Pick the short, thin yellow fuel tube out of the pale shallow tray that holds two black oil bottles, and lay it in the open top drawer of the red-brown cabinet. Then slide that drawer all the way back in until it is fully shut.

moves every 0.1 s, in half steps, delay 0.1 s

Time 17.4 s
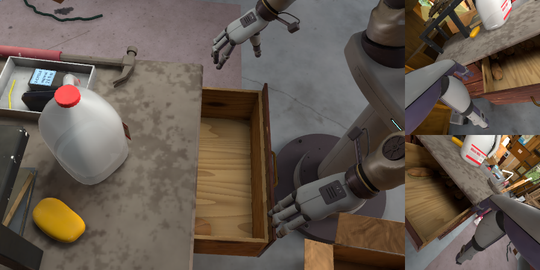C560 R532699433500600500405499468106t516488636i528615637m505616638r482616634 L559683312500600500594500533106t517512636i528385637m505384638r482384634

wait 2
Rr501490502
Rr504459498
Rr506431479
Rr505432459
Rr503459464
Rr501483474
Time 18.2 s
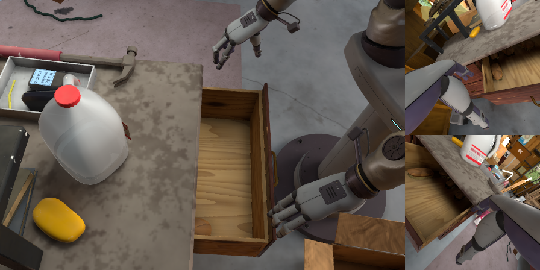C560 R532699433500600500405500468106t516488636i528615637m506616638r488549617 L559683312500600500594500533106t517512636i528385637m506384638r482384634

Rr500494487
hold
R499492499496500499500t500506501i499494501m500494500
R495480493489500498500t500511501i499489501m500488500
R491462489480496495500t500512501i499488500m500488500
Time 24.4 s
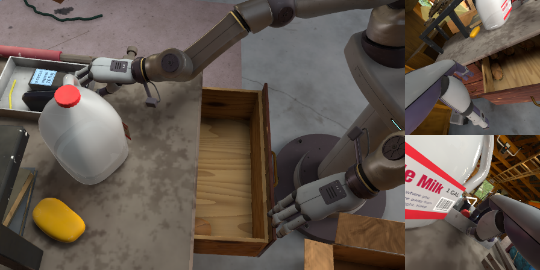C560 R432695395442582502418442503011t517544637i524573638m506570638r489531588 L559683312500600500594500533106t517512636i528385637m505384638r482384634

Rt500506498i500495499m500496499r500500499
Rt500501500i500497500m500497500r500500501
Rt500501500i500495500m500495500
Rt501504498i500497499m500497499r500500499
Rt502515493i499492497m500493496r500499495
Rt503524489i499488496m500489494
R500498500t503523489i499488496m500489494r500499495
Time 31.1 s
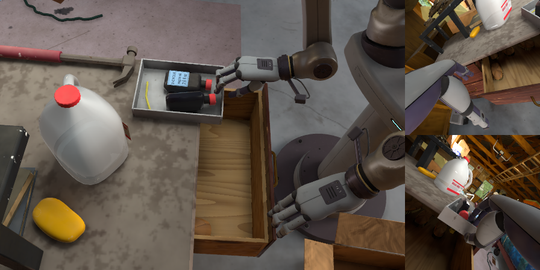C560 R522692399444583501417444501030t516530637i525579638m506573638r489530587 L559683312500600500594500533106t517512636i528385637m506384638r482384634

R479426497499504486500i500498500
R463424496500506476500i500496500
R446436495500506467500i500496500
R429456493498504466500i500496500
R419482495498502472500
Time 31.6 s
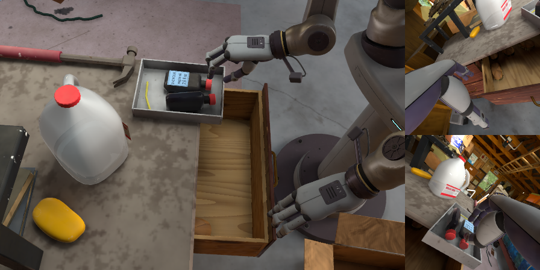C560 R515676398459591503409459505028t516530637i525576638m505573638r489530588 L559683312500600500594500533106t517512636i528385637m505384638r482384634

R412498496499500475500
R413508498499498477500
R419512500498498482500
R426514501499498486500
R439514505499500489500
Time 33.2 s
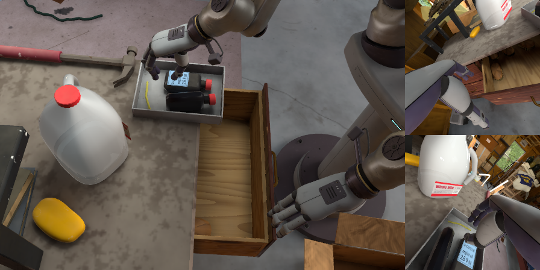C560 R482677398489599500401489506030t516528637i525577639m505571637r489530588 L559683312500600500594500533106t517512636i528385637m506384638r482384634

Rt500468497m500475472
Ri501517497m500483475
hold
Rm500496492
hold
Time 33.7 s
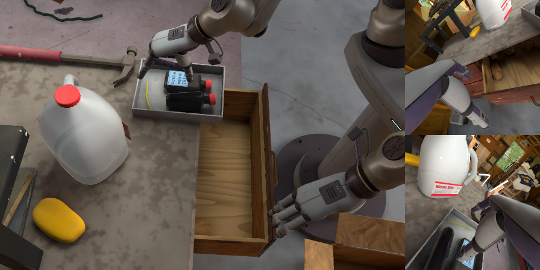C560 R482677398489599500401489506070t516489636i528613638m505538602r489530588 L559683312500600500594500533106t517512636i528385637m506384638r482384634

R497508500500500497500t500507501i499495501m500499498
R493522499501498493500
R491540498499498489500i499494501
R491556498499500486500i500499500
R491558498501500487500t500508501i499494501m500499498r500500498
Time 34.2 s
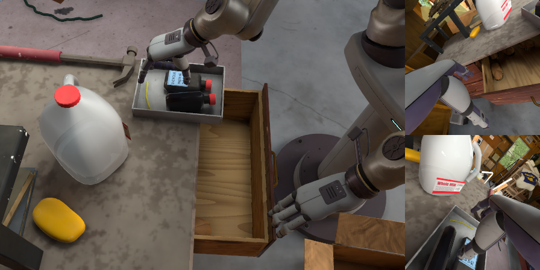C560 R481683398496600500400496505061t516495637i528608639m506536599r489530588 L559683312500600500594500533106t517512636i528385637m505384638r482384634

R496552496t500501500i500500499m500501500r500500501
R499542499t500504501i500497501m500500499r500500499
R501532501t500496499i500501499m500501501r500500501
R501520501
R500510500
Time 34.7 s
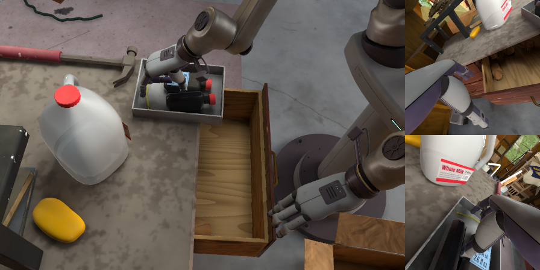C560 R480695398500600500400500505057t516498637i527606639m506537598r489530588 L559683312500600500594500533106t517512636i528385637m505384638r482384634

Rt500499500
hold
hold
hold
R500504500
R500506500
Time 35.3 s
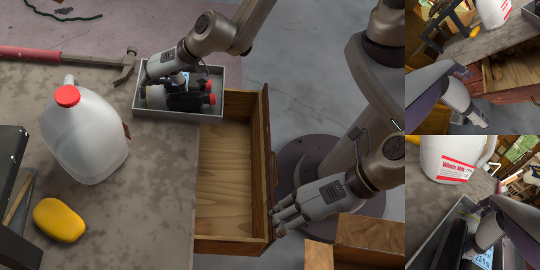C560 R480696398500600500400500505059t516496637i528606638m505537599r489530588 L559683312500600500594500533106t517512636i528385637m506384638r482384634

R500508500
R500506500
R500506500
R500504500
R500506500
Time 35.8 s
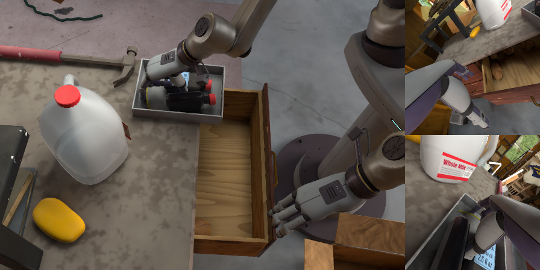C560 R480698398500600500400500505060t516496637i528606638m506537599r489530588 L559683312500600500594500533106t517512636i528385637m506384638r482384634

R500506500
R500506500
R500506500
R500500500
hold
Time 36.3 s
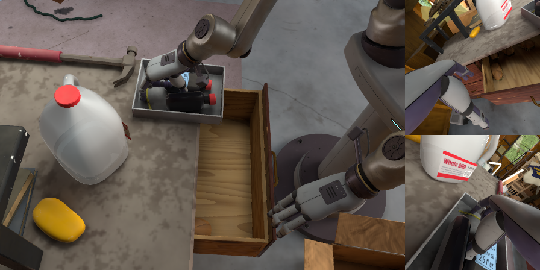C560 R480698398500600500400500505060t516495637i528606638m505537599r489530588 L559683312500600500594500533106t517512636i528385637m505384638r482384634

hold
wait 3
R503500503500494500500t500504500i499495500
R506498505500488500500t500505500
R507498507499484499500t500505500i499494500
R509500505499480499500t500505500i499494500
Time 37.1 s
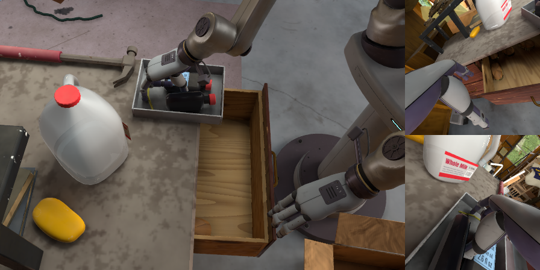C560 R481698398500600500400500499053t517500637i527602638m505537599r489530588 L559683312500600500594500533106t517512636i528385637m506384638r482384634

R510500507500480500500t500501500i500498500
R512500508500480500500t500512500i499488500m500499498r500500498
R512500505500484500500t500523500i498478499m500498495r500498495
R513500504500488500500t501525499i498476498m500498495
R511500502499492499500t500512499i499490499m500498495r500499495
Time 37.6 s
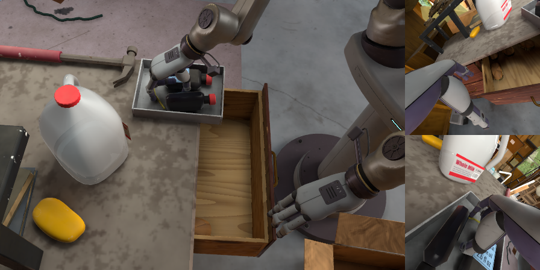C560 R484698399500600500402500482027t517516637i525583638m506535595r489529585 L559683312500600500594500533106t517512636i528385637m505384638r482384634

R509502502499494499500t500483500i502518501m500501504r500502504
R507502501t499474500i502522501
Rt499477499
R501500499t499486498i501504499
Ri500501500
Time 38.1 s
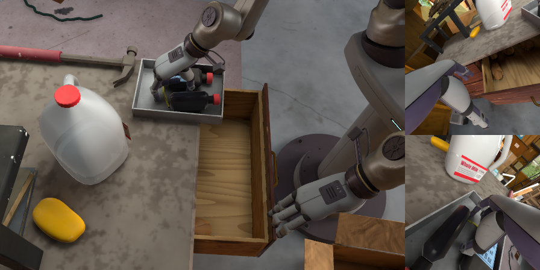C560 R486698400500600500402500478047t518503637i527597638m506536598r489531587 L559683312500600500594500533106t517512636i528385637m506384638r482384634

R500500500t498497499
Rt499500500
Rt499503501i500496498
R497500500t500509500i500490486
R494498500t500513495i499486477
R490498502t500514486i499488479
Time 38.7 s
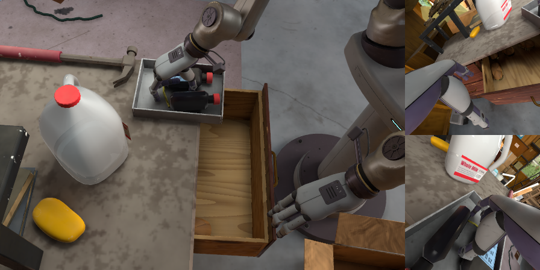C560 R485698400500600500402500478048t517500636i526593635m505536598r489531588 L559683312500600500594500533106t517512636i528385637m506384638r482384634

R487500502t500515481i499490488
R486502501t499512485i499490497
R486502498500502500500t499511490
R487504496t499510494i499495500
R490504496500504500500t500507498i500499500
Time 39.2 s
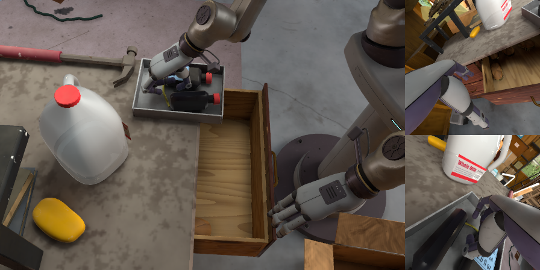C560 R482698400501600500402500479015t517524615i525574615m505536598r489531588 L559683312500600500594500533106t517512636i528385637m506384638r482384634

R493504493501508501500t500503500i499495498m500500499r500499499
R497504489501510501500t500501500i500497500m500501500r500500501
R498506490500510500500t500502499
R498508490500510500500t500503499m500500501r500500501
R498510490500508500500t501504498i500496498m500499498r500499498
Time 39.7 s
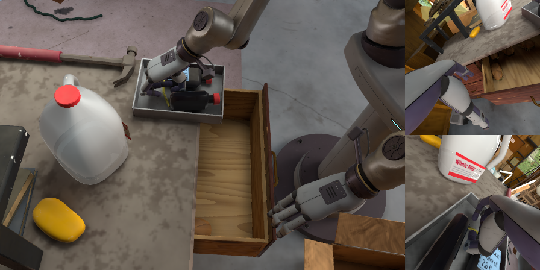C560 R480700398500600500401500487007t517530613i525570614m505537598r489531588 L559683312500600500594500533106t517512636i528385637m505384638r482384634

R500508492t500501500i500501500m500499500r500500499
R500508497500502500500i500501500r500501500
R500508500500502500500m500500501r500501501
R500508500r500500501
R500508500
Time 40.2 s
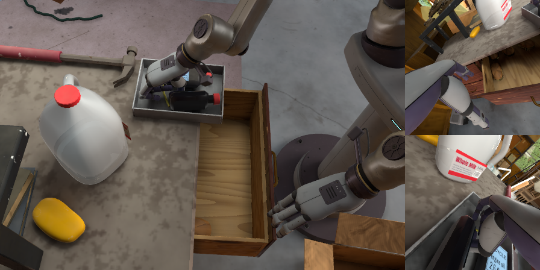C560 R480702397501600500400501490005t517532613i525570614m505536598r489531588 L559683312500600500594500533106t517512636i528385637m505384638r482384634

R500506500
R500504500
hold
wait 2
R501502499
R503502500
